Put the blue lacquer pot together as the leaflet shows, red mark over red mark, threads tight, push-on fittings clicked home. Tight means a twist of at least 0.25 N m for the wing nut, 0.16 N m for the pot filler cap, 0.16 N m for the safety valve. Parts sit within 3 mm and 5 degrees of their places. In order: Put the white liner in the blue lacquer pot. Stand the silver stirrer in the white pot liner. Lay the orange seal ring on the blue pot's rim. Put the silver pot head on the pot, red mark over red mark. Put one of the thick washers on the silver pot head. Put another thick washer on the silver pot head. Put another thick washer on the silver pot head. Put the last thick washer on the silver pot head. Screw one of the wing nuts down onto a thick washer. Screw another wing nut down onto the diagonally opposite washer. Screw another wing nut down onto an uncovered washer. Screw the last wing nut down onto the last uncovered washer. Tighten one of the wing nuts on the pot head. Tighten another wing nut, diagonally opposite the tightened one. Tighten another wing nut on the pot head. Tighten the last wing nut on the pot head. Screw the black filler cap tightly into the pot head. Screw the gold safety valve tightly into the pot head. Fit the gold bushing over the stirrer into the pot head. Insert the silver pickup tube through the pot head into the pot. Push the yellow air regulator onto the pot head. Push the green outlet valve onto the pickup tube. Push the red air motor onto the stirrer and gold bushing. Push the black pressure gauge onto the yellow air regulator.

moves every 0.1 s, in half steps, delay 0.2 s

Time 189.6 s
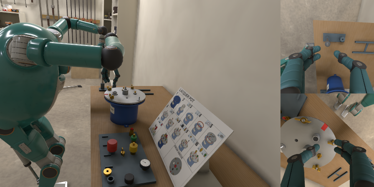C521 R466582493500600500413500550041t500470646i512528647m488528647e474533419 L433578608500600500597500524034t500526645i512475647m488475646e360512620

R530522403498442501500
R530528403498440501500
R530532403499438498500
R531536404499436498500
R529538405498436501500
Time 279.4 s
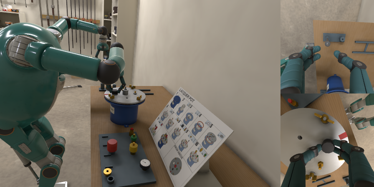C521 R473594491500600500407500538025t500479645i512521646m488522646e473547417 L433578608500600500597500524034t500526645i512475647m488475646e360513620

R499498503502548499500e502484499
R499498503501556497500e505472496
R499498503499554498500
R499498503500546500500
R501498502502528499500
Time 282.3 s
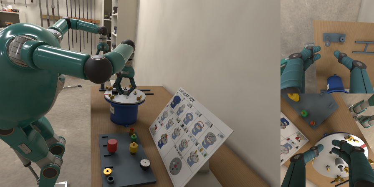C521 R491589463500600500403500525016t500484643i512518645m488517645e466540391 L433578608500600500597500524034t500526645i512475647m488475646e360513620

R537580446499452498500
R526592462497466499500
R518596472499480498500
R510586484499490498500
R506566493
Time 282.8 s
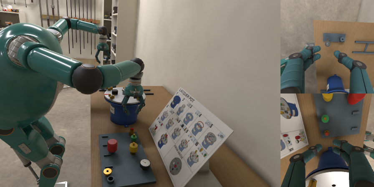C521 R500610448499600500402499479028t500477646i512522647m488522646e461548384 L433578608500600500597500524034t500526645i512475647m488475646e360513620

R502536499
hold
hold
hold
R498516501
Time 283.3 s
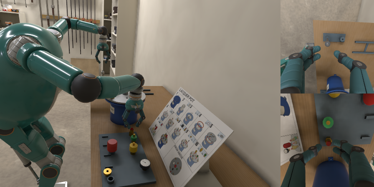C521 R501622446500600500403500477028t500477646i512522647m488522646e461552385 L433578608500600500597500524034t500526645i512475647m488475646e360513620

R496532502e498508501
R496540500
R498538501502500499500
R498534501
R500524500
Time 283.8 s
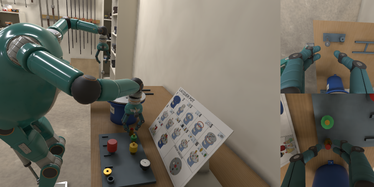C521 R501629447500600500403500477028t500477646i512522647m488522646e461555385 L433578608500600500597500524034t500526645i512475647m488475646e360513620

R500512500
hold
hold
Rt500505500i500495500m500495500
hold
Rt500505500i500495500m500495500
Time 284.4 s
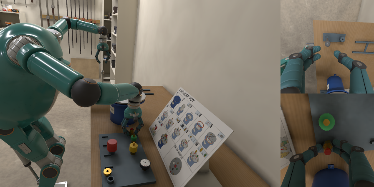C521 R501633447500600500403500477027t500478646i512521647m488522647e460557386 L433578608500600500597500524034t500526645i512475647m488475646e360513620

Rt500505500i500495500m500495500
Rt500501500i500495500m500495500
Rt500503499i500498499m500498499
Rt500508497i500495498m500495498
Rt500514495i500492497m500493497
Rt500514494i500491496m500491496
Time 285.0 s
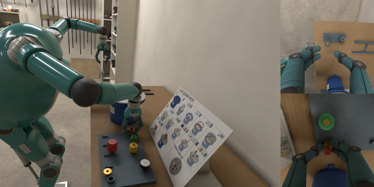C521 R501633447500600500403500477018t500481646i512517647m488516647e460557386 L433578608500600500597500524034t500526645i512475647m488475646e360513620

Rt500514494i500489496m500490496
Rt500513495
Rm500490497
hold
hold
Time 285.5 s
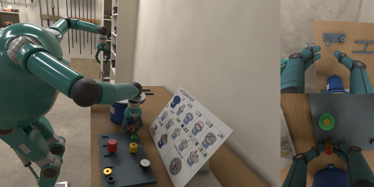C521 R501633447500600500403500477015t500484645i512517647m488516646e460557386 L433578608500600500597500524034t500526645i512475647m488475646e360513620

hold
hold
R499502498
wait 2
R500484500
R500462500
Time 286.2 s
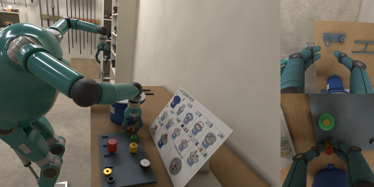C521 R501633447500600500403500477015t500484645i512516646m488516646e460557386 L433578608500600500597500524034t500526645i512475647m488475646e360513620

R502430504
R501408506500498500500
R500398513500494500500
R501400522500486500500
R502406528499466503500
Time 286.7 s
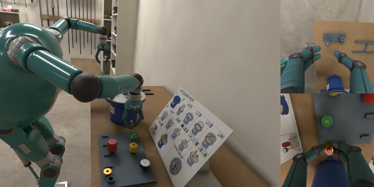C521 R501616447501600500403501476015t500484645i512516647m488516646e461548384 L433578608500600500597500524034t500526645i512475647m488475646e360513620

R502414534498444501500
R503428540498424501500
R504442542500410500500
R504454542500404500500
R503464540500404500500
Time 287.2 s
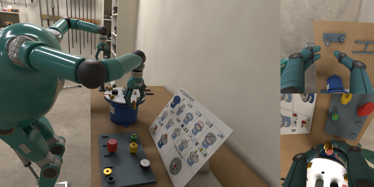C521 R501593456500600500426500433015t500484645i512516647m488516646e466540392 L433578608500600500597500524034t500526645i512475647m488475646e360513620

R502474539498404501500
R502478539497402499500
R502482539499402498500
R503486536500402500500
R502490534500404500500
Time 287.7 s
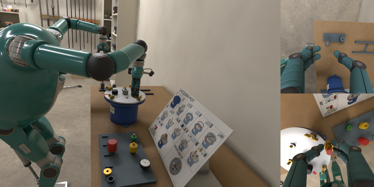C521 R502585467500600500508500400015t500484645i512516647m488516646e471537402 L433578608500600500597500524034t500526645i512475647m488475646e360513620

R503492536500404500500
R503494536499402498500
R503496536499402498500
R503498536500402500500
R503500536500402500500
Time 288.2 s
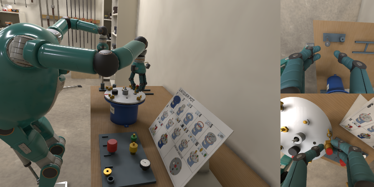C521 R503583477500600500584500445015t500484645i512516647m488516646e473536410 L433578608500600500597500524034t500526645i512475647m488475646e360513620

R501500537499402498500
R501502537497404499500
R503504536497404499500
R503506536500406500500
R502506534500418500500
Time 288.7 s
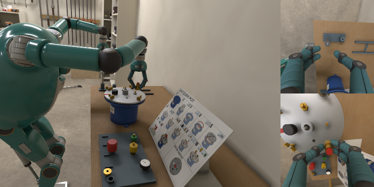C521 R504583487500600500595500533015t500484645i512516647m488516646e475536420 L433578608500600500597500524034t500526645i512475647m488475646e360513620

R503506530500432500500
R502506523500454500500
R501506517500472500500
R500502509
R499500503500496500500
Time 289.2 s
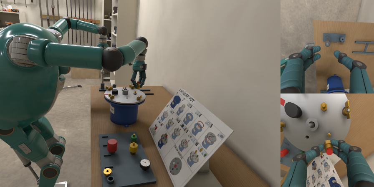C521 R504585495500600500558500582015t500484645i512516647m488516646e475536427 L433578608500600500597500524034t500526645i512475647m488475646e360513620

hold
hold
R496504502502500499500
R493508503503500497500
R490514507506500495500
